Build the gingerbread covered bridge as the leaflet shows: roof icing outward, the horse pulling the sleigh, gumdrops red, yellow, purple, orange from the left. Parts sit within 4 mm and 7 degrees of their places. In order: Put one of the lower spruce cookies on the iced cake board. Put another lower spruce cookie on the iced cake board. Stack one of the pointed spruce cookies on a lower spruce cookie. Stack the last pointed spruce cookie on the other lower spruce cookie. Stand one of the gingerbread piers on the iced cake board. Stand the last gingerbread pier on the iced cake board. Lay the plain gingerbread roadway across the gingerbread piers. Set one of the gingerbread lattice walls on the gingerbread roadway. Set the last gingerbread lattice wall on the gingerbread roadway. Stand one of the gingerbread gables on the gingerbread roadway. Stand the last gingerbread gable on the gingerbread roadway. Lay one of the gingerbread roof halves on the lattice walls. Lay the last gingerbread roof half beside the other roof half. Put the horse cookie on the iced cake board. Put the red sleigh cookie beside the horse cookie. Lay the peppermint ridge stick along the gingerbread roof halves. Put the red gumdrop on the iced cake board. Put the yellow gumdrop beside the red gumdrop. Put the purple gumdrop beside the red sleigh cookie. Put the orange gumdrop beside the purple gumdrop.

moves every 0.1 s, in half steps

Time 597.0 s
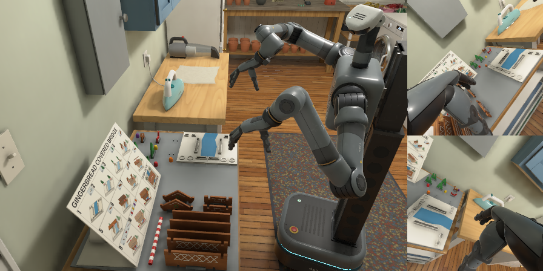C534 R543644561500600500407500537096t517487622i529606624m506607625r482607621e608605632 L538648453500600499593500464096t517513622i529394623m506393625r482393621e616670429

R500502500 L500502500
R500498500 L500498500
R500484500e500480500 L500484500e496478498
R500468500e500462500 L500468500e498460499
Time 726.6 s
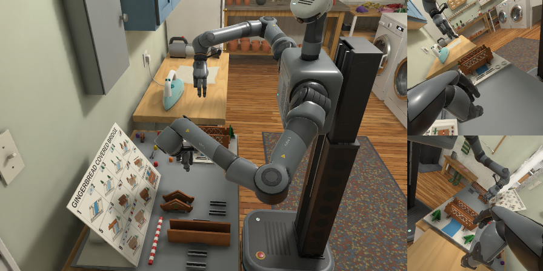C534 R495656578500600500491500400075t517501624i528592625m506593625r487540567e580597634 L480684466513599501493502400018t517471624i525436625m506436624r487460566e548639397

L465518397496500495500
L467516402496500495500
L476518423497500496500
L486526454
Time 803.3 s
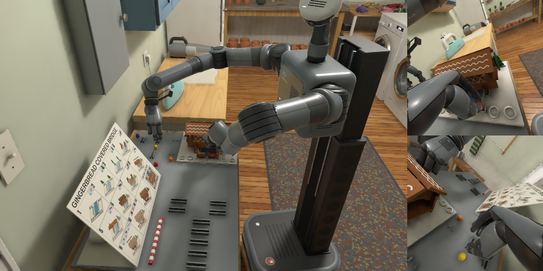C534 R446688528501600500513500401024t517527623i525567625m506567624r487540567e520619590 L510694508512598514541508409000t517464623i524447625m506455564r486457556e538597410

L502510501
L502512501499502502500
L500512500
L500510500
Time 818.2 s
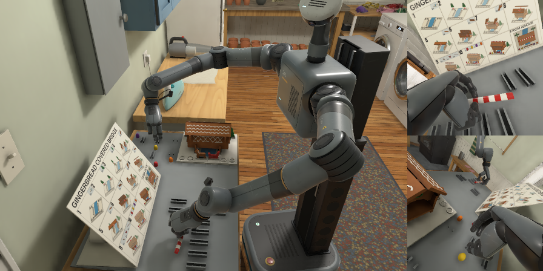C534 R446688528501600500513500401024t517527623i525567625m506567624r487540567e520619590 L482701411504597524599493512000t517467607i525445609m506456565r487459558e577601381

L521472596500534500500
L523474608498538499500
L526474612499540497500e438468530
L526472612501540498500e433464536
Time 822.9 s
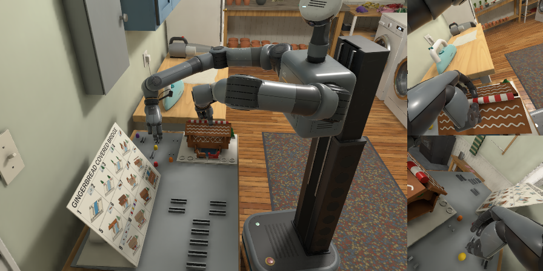C534 R446688528501600500513500401024t517527623i525567625m506567624r487540567e520619590 L502674533523597499528493404003t516468608i525444609m506455563r487458557e530588434

Lt500502500i500497500
Lt500503500i500497500
Lt501506501i501492500m500501504r500501504
Lt501503500m500502507r500502506
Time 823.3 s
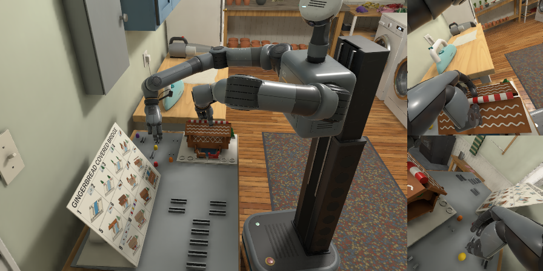C534 R446688528501600500513500401024t517527623i525567625m506567624r487540567e520619590 L502674533523597499528493404010t517473608i525437609m506456566r487459559e530588434

Lm500502507r500502506
Li500499500m500500506r500501505
L504494500m500499505r500500504
L504482500
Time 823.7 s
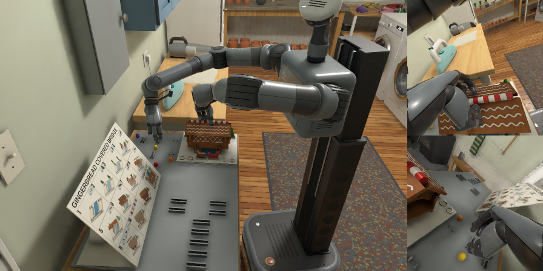C534 R446688528501600500513500401024t517527623i525567625m506567624r487540567e520619590 L502673533523597499528493404011t517473608i526435609m506456574r487460566e530588434

L504474500
L503474499
L503482499e497508501
hold
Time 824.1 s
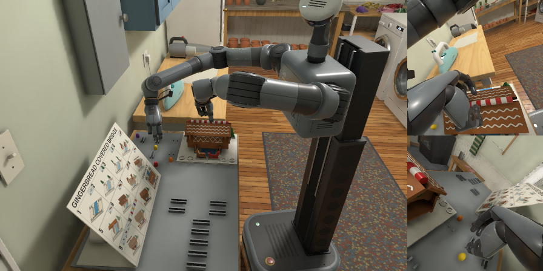C534 R446688528501600500513500401024t517527623i525567625m506567624r487540567e520619590 L502668532523597499528493404011t517473607i526435609m506456575r487460566e531585433

L504500502
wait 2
Lt500500501i500499502m500500501
Lt499507508i501491510m500499511
Lt499519515i502475516m500485534
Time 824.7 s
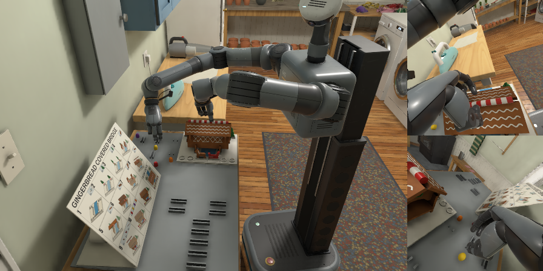C534 R446688528501600500513500401024t517527623i525567625m506567624r487540567e520619590 L502668533523597499528493404014t517474610i526432613m506456578r487460566e531585433

Lt500531514i503467512m500463546
Lt501531506i502473503m500443535
Lt501521499m500452514
Li501495498m500472501
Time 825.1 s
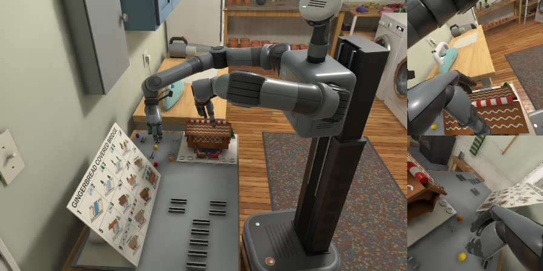C534 R446688528501600500513500401024t517527623i525567625m506567624r487540567e520619590 L502668533523597499528493404091t517509623i529399625m506403625r487460566e531585433

Lt500504499
hold
hold
hold
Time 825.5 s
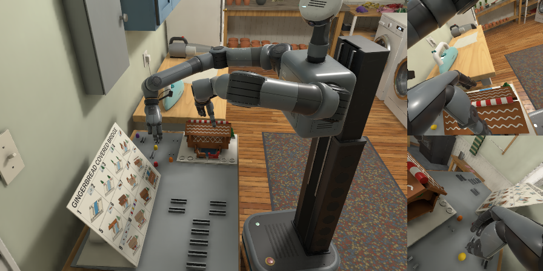C534 R446688528501600500513500401024t517527623i525567625m506567624r487540567e520619590 L502668533523597499528493404096t517513622i529399625m506393624r487460566e531585433

L503480495500496500500
L502464488500490500500t500497501i500501500m500504500
L498470467501470503500t500492502i499506500m500509501
L496488448504454505500t500489501i499509499m500513500
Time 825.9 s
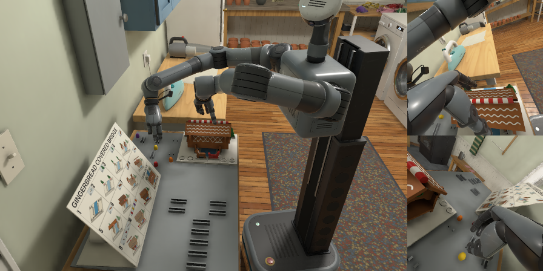C534 R445688528501600500513500401024t517527623i525567625m506567624r487540567e520619590 L501662528522598504543494410089t517508623i528404626m506400625r487460566e534578430

L498504449505456503500t500489501m500512500
L501518457504462502500t500489500i499507499m500512500
L503524465502466501500t500489500m500511500e505506482
L500524466504464502500t500490500i499506500m500505500e494560440
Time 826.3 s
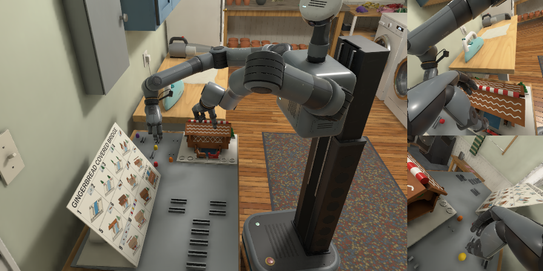C534 R446688528501600500513500401024t517527623i525567625m506567624r487540567e520619590 L500664519518598512566497425063t517493624i527413625m506415625r487460566e541570424

L497530451506454501500t500496500i500505500m500504500
L495536438508446502500t500501500i500501500m500501500
L495542438509442505500t500497500i500502500m500504500
L496550445507444504500t500498500m500501500
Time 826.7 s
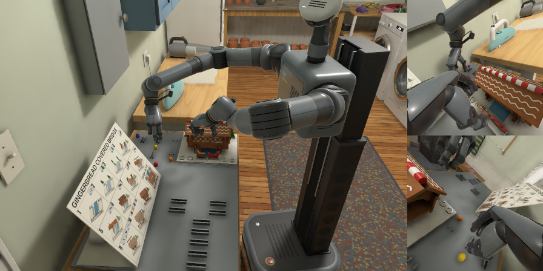C534 R446688528501600500513500401024t517527623i525567625m506567624r487540567e520619590 L497672505508597524591503459057t517490624i527416625m506418625r487460566e543591405

L498562453505452503500t500496500i500503500m500502500e508578473
L498574465504466502500t499500500i500501500m500499500e500570491
L499580481502482501500e493568501
L501576494500492500500t500501500e490562510
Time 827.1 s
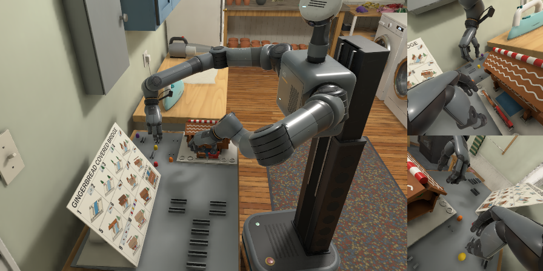C534 R446688528501600500513500401024t517527623i525567625m506567624r487540567e520619590 L496688499501596527598504480055t516489624i527418625m506417625r487460566e545607400

L502560501e492548511
L503540504e492528511
L504520502e492512511
Le494502506
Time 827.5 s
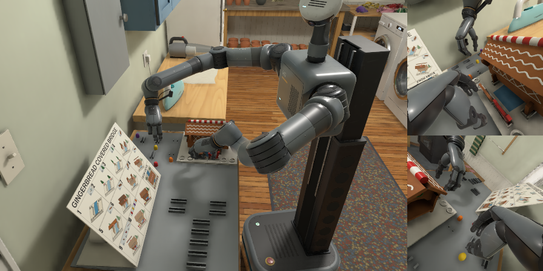C534 R446688528501600500513500401024t517527623i525567625m506567624r487540567e520619590 L496696499501596527598504481055t517489624i527418625m506417625r487460566e544615401

hold
hold
hold
L503502504
L502502508499500502500
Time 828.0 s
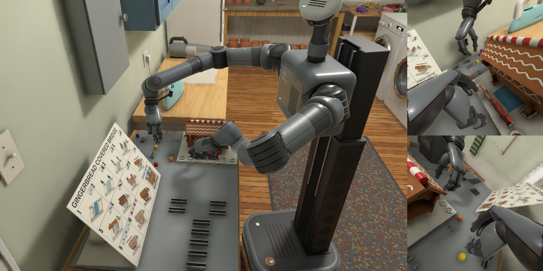C534 R446688528501600500513500401024t517527623i525567625m506567624r487540567e520619590 L496696499501596527598504481055t517489624i527418625m506417625r487460566e544615402

L503502511
L503502511
L504502509
L503502506499500502500
